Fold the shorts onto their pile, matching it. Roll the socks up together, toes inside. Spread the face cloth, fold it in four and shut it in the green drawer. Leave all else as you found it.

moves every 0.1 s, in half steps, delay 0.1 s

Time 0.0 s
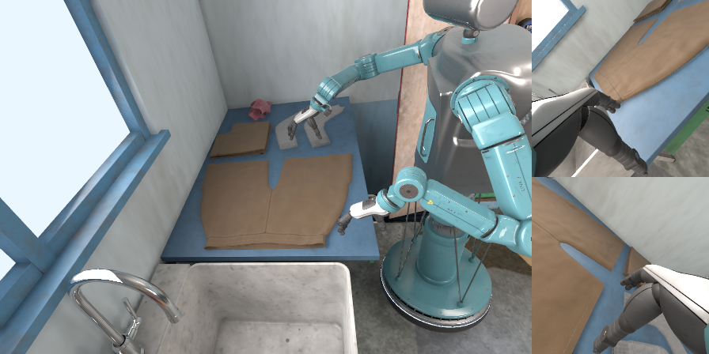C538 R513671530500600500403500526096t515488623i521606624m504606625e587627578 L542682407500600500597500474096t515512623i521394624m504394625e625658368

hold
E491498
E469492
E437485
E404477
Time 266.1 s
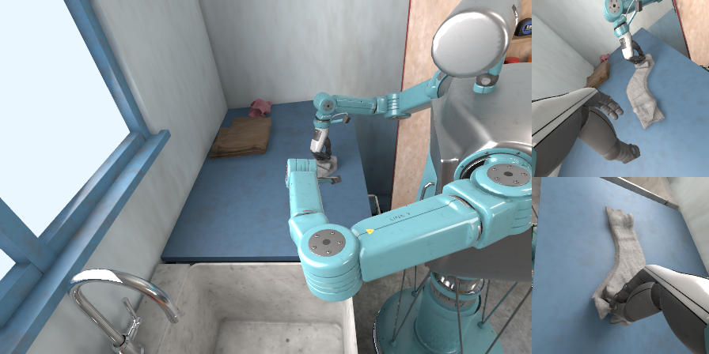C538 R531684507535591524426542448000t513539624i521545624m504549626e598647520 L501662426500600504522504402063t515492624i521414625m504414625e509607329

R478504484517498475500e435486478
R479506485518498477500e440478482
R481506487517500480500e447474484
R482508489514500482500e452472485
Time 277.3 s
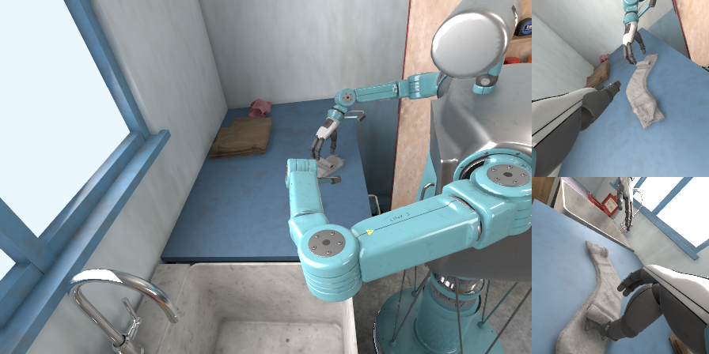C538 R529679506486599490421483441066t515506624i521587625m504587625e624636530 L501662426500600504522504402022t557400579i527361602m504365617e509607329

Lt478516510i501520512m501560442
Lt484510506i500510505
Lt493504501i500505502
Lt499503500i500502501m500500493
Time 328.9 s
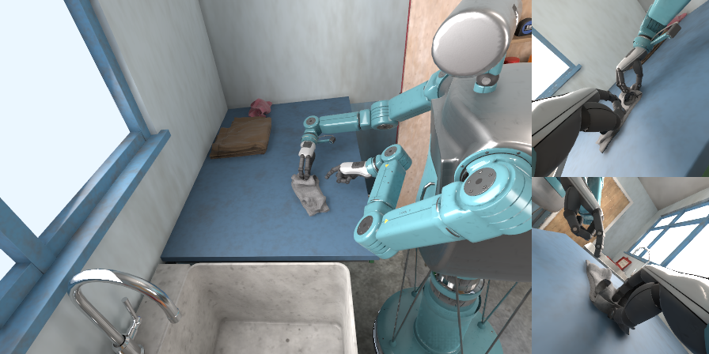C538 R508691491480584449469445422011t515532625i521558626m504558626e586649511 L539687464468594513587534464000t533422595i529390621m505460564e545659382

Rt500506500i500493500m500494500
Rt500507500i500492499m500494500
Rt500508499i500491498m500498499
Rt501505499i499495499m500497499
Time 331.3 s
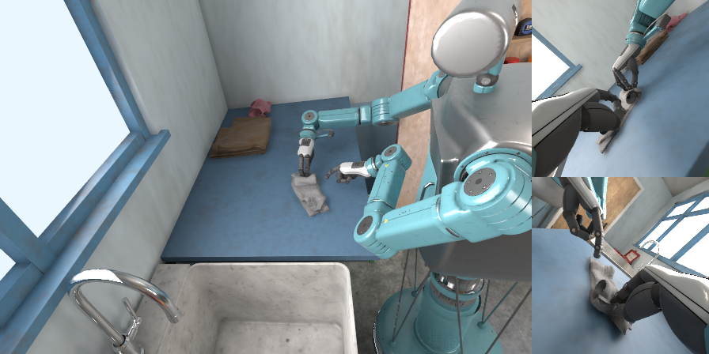C538 R508689492485591462467459415000t514537625i521550626m505551625e587648514 L539687464468594513587534464000t533422595i529390621m505460564e545659382

R498482507523498491500
R499484506526496491500
R499484506526496491500
R500486507526496491500
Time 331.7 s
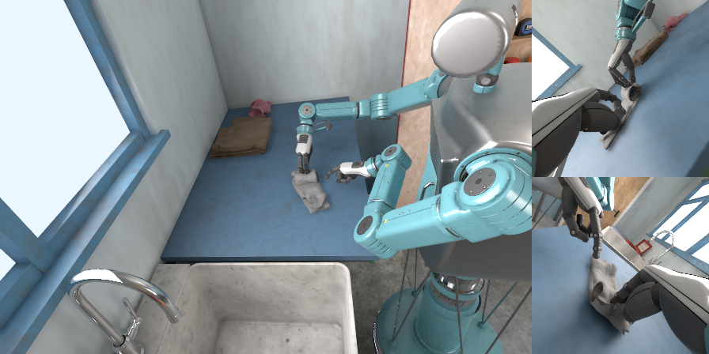C538 R509686494492597478467477408000t514537625i521550626m505551625e586644516 L539687464468594513587534464000t533422595i529390621m505460564e545659382

R499486508526496491500
R500486507526496491500
R500486507527496493500
R500486507529496492500
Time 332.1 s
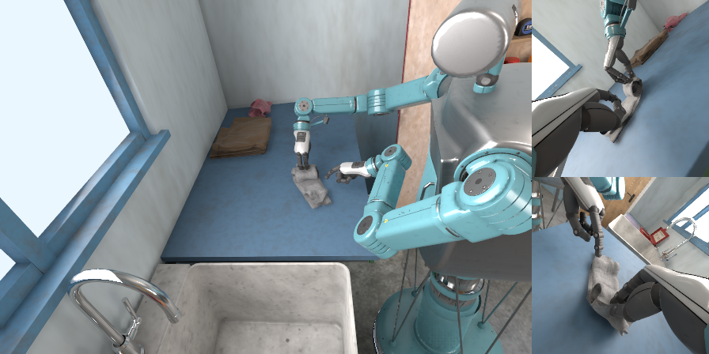C538 R509683496499600498469497405000t514538625i521550625m505550625e584639518 L539687464468594513587534464000t533422595i529390621m505460564e545659382

R498488504527496490500e480474503
R498490501527496490500
R500490500529496492500
R499492496527494493500
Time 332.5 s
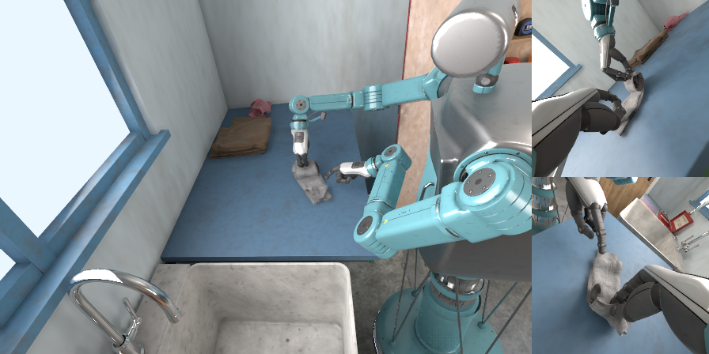C538 R509680498506598519472520406000t514538625i521550625m505550625e580634518 L539687464468594513587534464000t533422595i529390621m505460564e545659382

R499494496527494493500
R496494495527494493500
R498494494525494494500
R499496496525494494500
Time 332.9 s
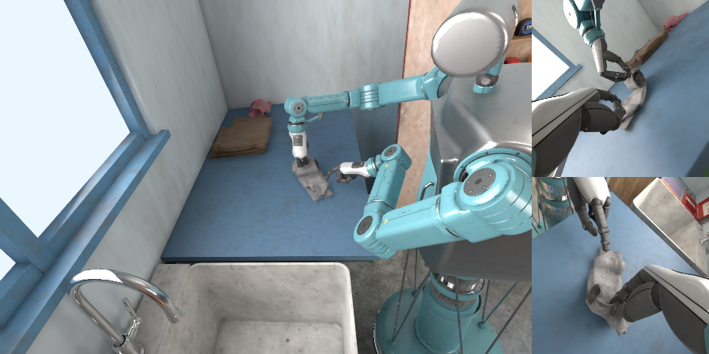C538 R509678498509592538478539411000t514538625i521550625m505550625e575632516 L539687464468594513587534464000t533422595i529390621m505460564e545659382

R498496494524494495500
R498496494524496495500
R500498493524496495500
R500498493521496495500
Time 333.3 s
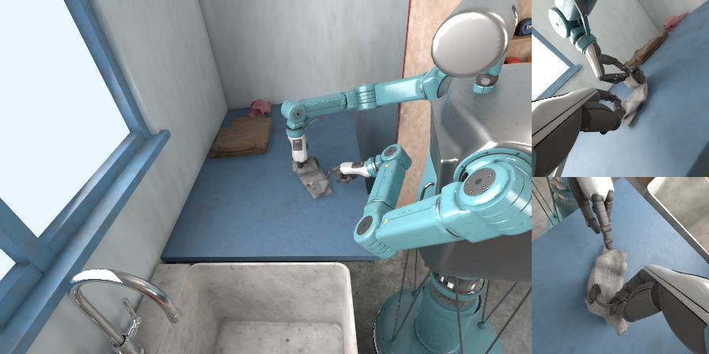C538 R508677497511583555483556419000t514538625i521550625m505550625e571630514 L539687464468594513587534464000t533422595i529390621m505460564e545659382

R500500493519496496500
R498500494518496497500
R499500496
hold
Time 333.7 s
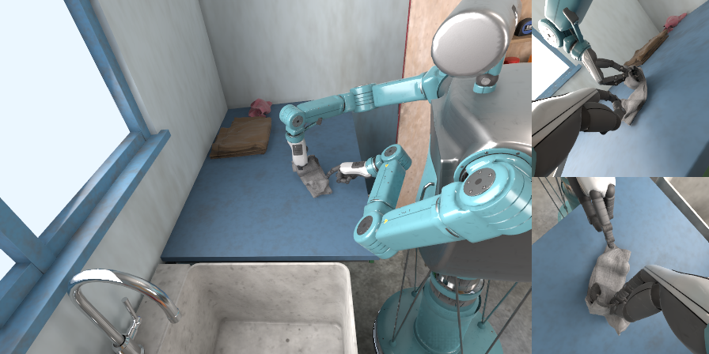C538 R508677496511575566487567427000t514538625i521550625m505550625e568629511 L539687464468594513587534464000t533422595i529390621m505460564e545659382

hold
hold
hold
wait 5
Le485486506
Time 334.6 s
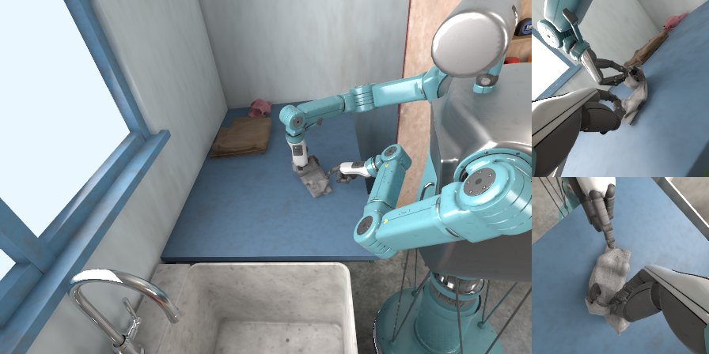C538 R508677496511575566487566426000t514538625i521550625m505550625e567629510 L539687464468594513587534464000t533422595i529390621m505460564e545659382

Le472470513
Le467464516
Le469462518
R502500493504496499500 L506500498496500495500
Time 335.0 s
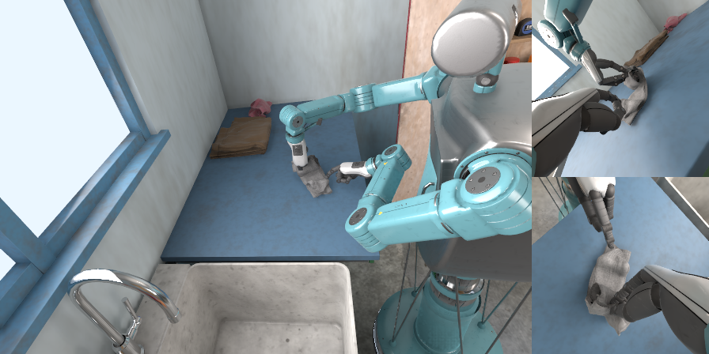C538 R508677496511575566487567426000t514538625i521550625m505550625e567629510 L539687464468594514587535464000t533422595i529390621m505460564e540654384

R504500485507490500500 L515496494495500489500
R506500478510484500500 L524494492495500486500
R508500477512482499500 L527496490494500485500
R510502476513480498500 L527496493491500481500
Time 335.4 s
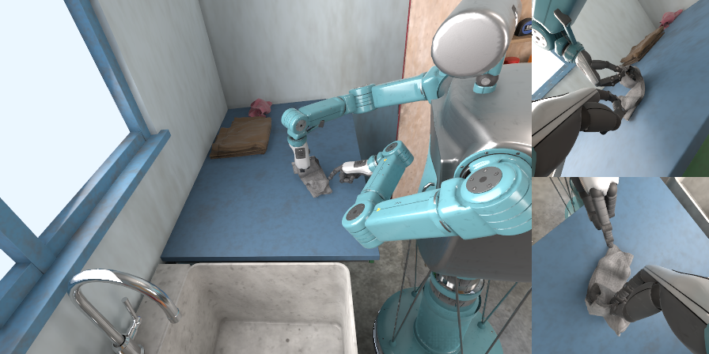C538 R509677493506571570493571430000t514538625i521550625m505550625e567629510 L543686463475596510589527463000t533422595i529390621m505460564e539652386

R511502475513480498500 L527494493491500481500
R513504471514480499500 L526494491493500483500
R514508468513480501500 L527496490494500485500
R515512469510482500500 L526496491494500485500
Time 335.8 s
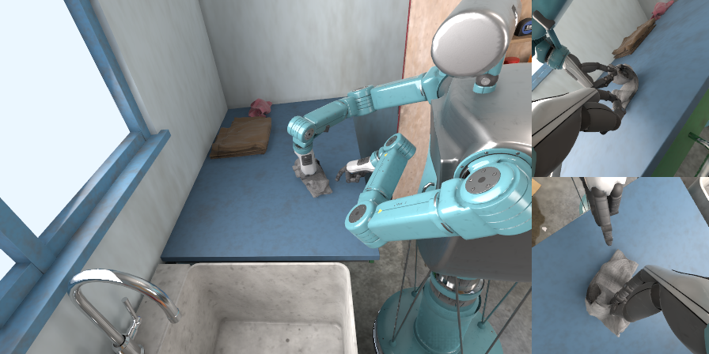C538 R511677487495563577504578437000t514538625i521550625m505550625e565630508 L549685461488599505592513462000t533422595i529390621m505460564e541653386

R516516471510482500500 L524496492494500485500e502496506
R515520477510482500500 L516498495495500489500e495490506
R512518486508484501500 L508498497496500491500e492488506
R508518494506488501500 Le494492502
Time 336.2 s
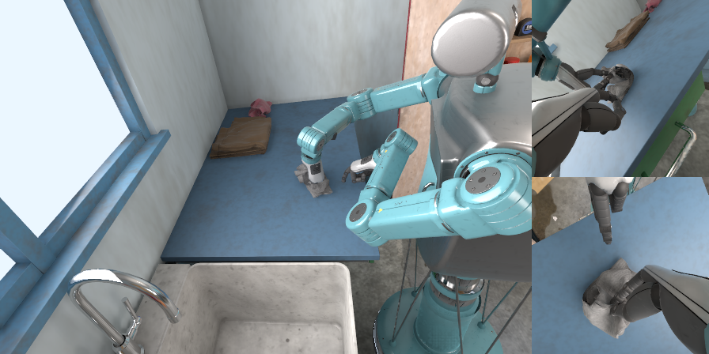C538 R514681482484557580511582444000t514538625i521550625m505550625e565632506 L554685459498600501592502461000t533422595i529390621m505460564e541652387

R509518499503492500500
R507516500501492502500 L500500500
R504514499501492502500
R502510499
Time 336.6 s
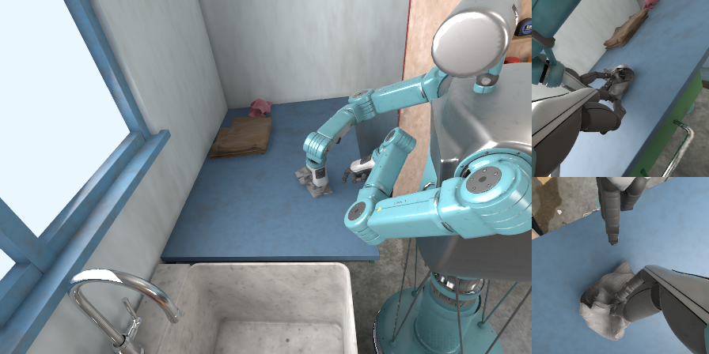C538 R516684482478555580514583447000t514538625i521550625m505550625e567634506 L554684459500600500592500462000t533422595i529390621m505460564e540651388

hold
hold
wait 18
Rt506536481i497477488m500490494
R498500501497500500500t503512494i499499498m499508499
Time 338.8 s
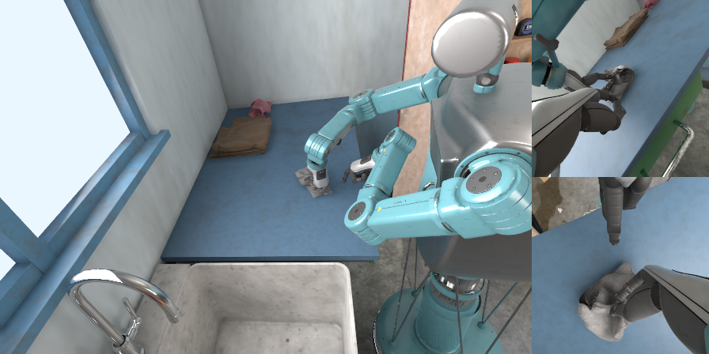C538 R516685481477555580515583447000t514538625i521550625m505550625e567634506 L554684459500600500592500462000t533422595i529390621m505460564e540651388

R500498503496500498500t502483500i500525501m500527501
R501498502496500498500t502470500i500534500m501532501
R500498500494500499500t502465500i499530499m501527500
R500500500494500499500t500480499i500518498
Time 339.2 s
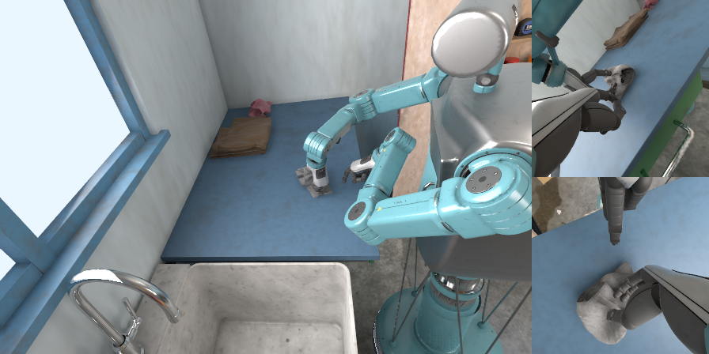C538 R516685482477558579516582445040t515521625i521575627m504576626e567634507 L554684459500600500592500462000t533422595i529390621m505460564e540651388

R500500500493500498500t500494499i500506499
R500498500i500501500m500503500
R500498500494500499500
R500496500493500498500m500502501
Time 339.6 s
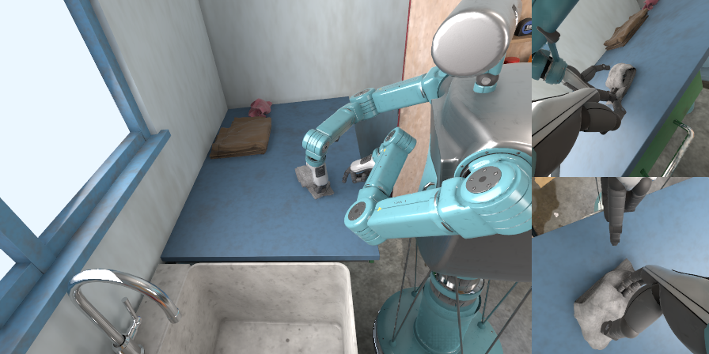C538 R516684482478561576517579441061t515509624i521585625m504584625e568634508 L554684459500600500592500462000t533422595i529390621m505460564e540651388

R500496500493500498500
R499494498490500497500
R500492497488500497500
R500488497486502495500m500499500
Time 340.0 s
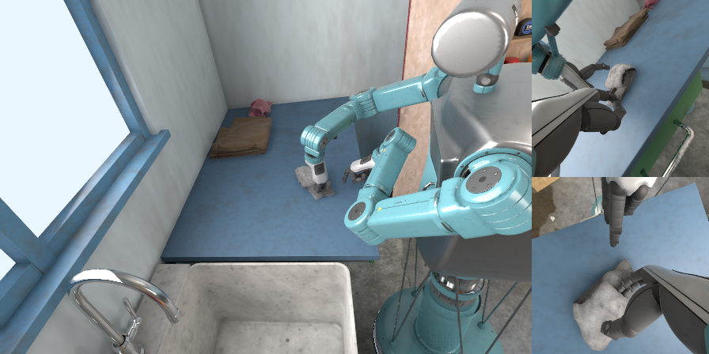C538 R515683481479567572518575436061t515509624i521584625m504586626e569633509 L554684459500600500592500462000t533422595i529390621m505460564e540651388

R500486497485502496500
R500484497485502496500
R500482500479502495500
R498482504474504494500
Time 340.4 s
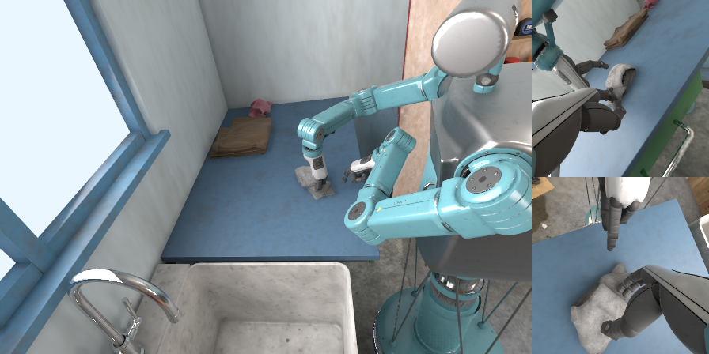C538 R516681480483575564520566428061t515509624i521584625m504585626e570633511 L554684459500600500592500462000t533422595i529390621m505460564e540651388

R497482510473504493500
R497484510473502493500
R495482511473502493500
R497482512475502493500
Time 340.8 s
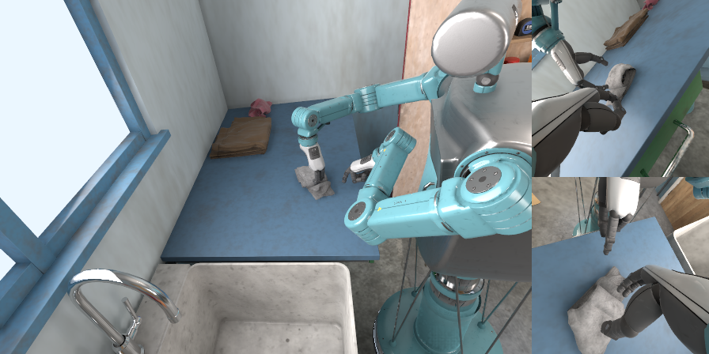C538 R515677481488587547521549415061t515509624i521584625m504585626e572632514 L554684459500600500592500462000t533422595i529390621m505460564e540651388

R497482512478502494500
R498484514478504494500
R496486515479504495500
R495488514482502496500
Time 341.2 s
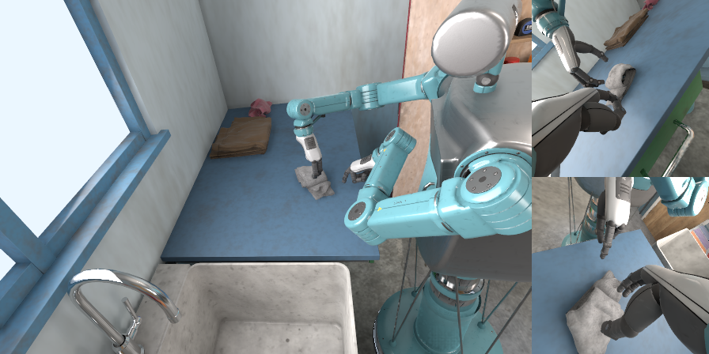C538 R515674483493595531520532407061t515509624i521584625m504585626e574631515 L554684459500600500592500462000t533422595i529390621m505460564e540651388

R496490508
R500496503497500500500
hold
hold
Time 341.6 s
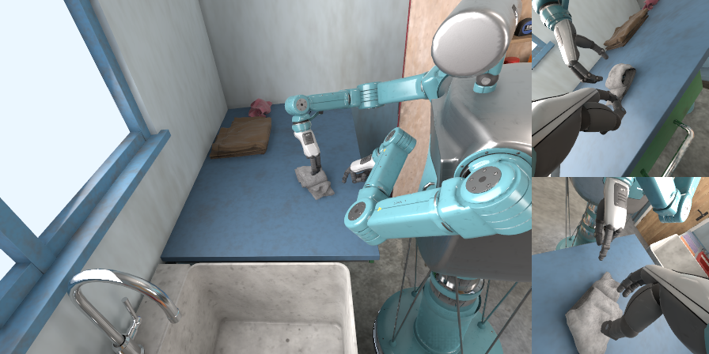C538 R515672485495597525520526406061t515509624i521584625m504585626e574630516 L554684459500600500592500462000t533422595i529390621m505460564e540651388

R496504488508502501500t500504500i500497500m500497499 L484500499502500503500
R495510476517502503500t500510500i500491500m500491499 L469500495503500508500
R495512469522502504500t500513500i500488500m500488500 L460502492504500509500
R495514469524502505500t500502500i500497500m500496500 L460502492505500511500
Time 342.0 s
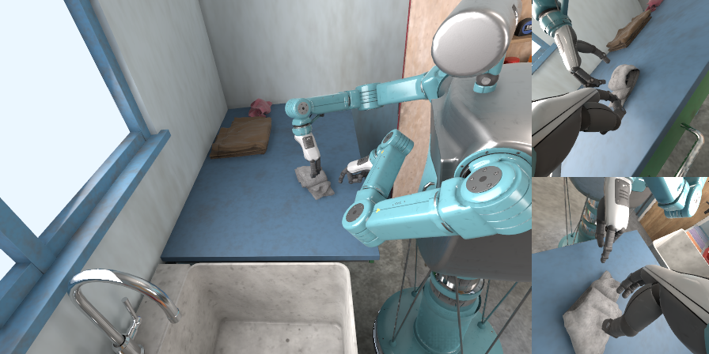C538 R514674482494594533519533408050t515514624i521579625m504580625e573631515 L549684459496600502592504462000t533422595i529390621m505460564e539651386

R494516472526502506500t500509499i500494499m500498500 L461504494504500512500
R495518476526502506500t500499500i500498500m500498500 L465504496504500512500
R497518482526502506500t500503500i500496500m500495500 L472506498505500511500
R497518490524502505500t500499500i500501500m500498500 L480508500505500511500
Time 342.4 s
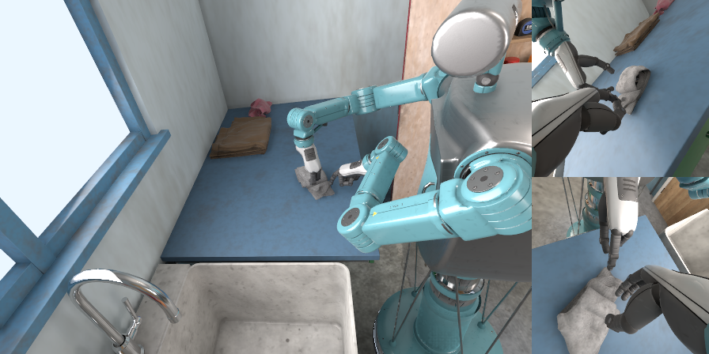C538 R513677477491586550516551416038t515521624i521573625m504575625e569631510 L541685458488599505591513462000t533422595i529390621m505460564e535651382

R499520496518502504500t501515497i500491498m500496499 L484518499503500508500
R500522500514500502500t500500501i500499500m500499500 L487528502501500504500
R500522503514500502500t500506500i500496500m500497500e495500496 L490536503e515524487
R501522504512500503500t501515496i500490498m500493498 L493538500501500502500e523534484
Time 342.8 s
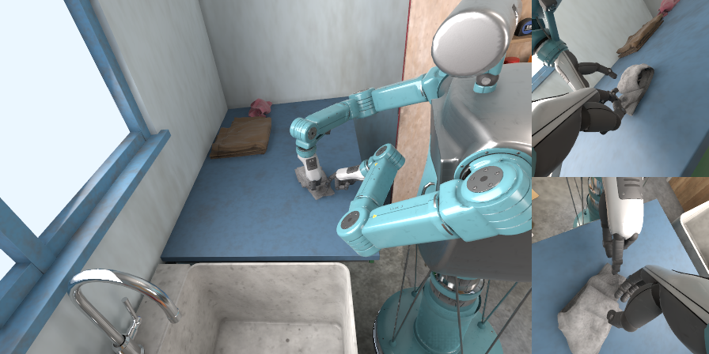C538 R512681476489578562514563423029t516526623i521568624m504571625e567632507 L537690458483598507591519462000t533422595i529390621m505460564e534651380

R500520503511500502500t500497501i500502501m500500501 L494534499502500503500e521530485
R501518504511500502500m500502501 L496526501e516520488
R499514506508500501500 L498516501
R499510508504500502500
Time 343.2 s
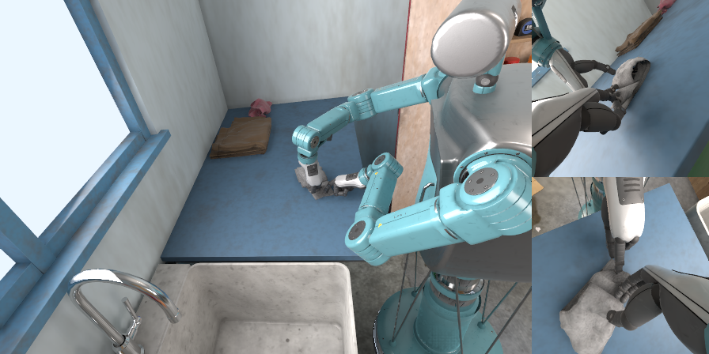C538 R512685478488572568513570429029t515525624i521569625m504570625e566633506 L536696458481598508590520462000t533422595i529390621m505460564e539657377

R498508511t500498500 L500502500
R498506514
R498504514 Li500500501
R497502512
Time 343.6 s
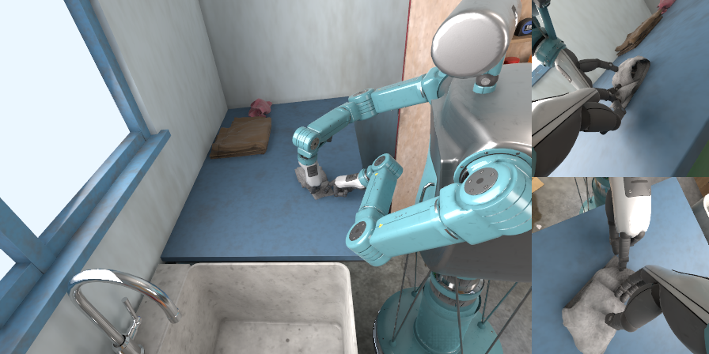C538 R512686480488571569512570430034t515522625i521571626m504571625e566633507 L536697458481598508590520462000t533422595i529390621m505460564e539658377

R499502508
Li500501500
Li499502500
hold
hold
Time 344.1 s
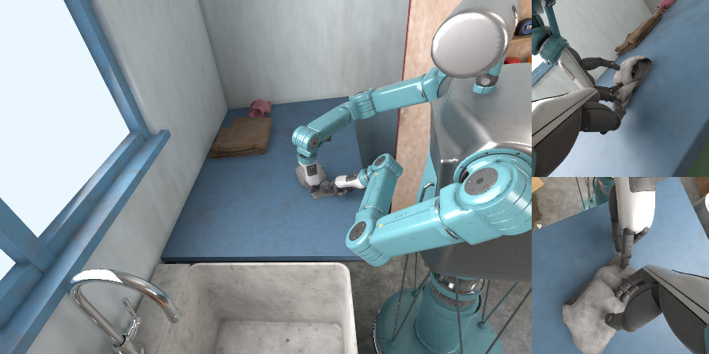C538 R512687482487571569512570430034t515522625i521571626m504571625e567633507 L536697458481598508590520462000t533422595i529390621m505460564e539658377

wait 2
Rt500506500i500494500m500495500
R500502503
R500504503t500506500i500494500m500495500 Li500501501
R500506503t500505500i500494500m500495500
R500504503t500505500i500494500m500495500
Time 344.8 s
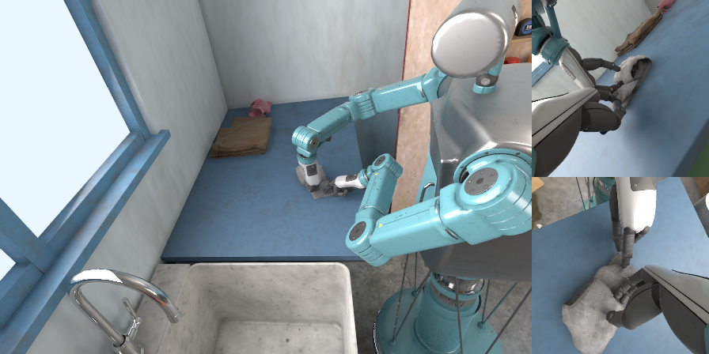C538 R512687482487571569512570430024t515527625i521565626m504567625e567633508 L536697458481598508590520462000t533422595i528390621m505460564e539658377

R500504503i500494500m500495500 Li501501500
R500504503t500505500i500493500m500494500
R500506503t500505500i500493500m500495500
R500506503t500505500i500493500m500495500
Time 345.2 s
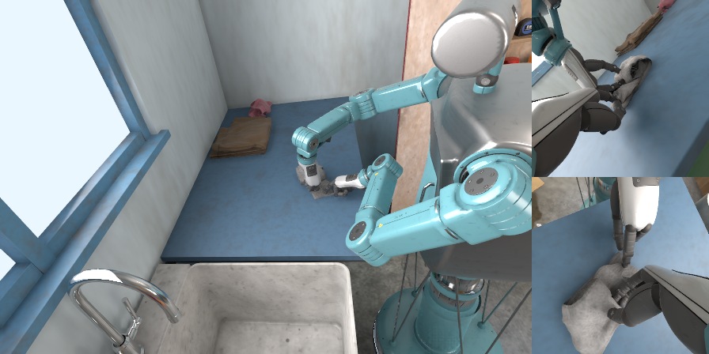C538 R511688482487571569512570430013t515532625i521559626m504561626e567634508 L536697458481598508590521462000t533422595i529390621m505460564e539658377

R500506503t500506500i500492499m500494500
R500506503t500506499i500492498
Rt500507500m500494500 Li499500500
R500504500t500504499i500496499m500494499
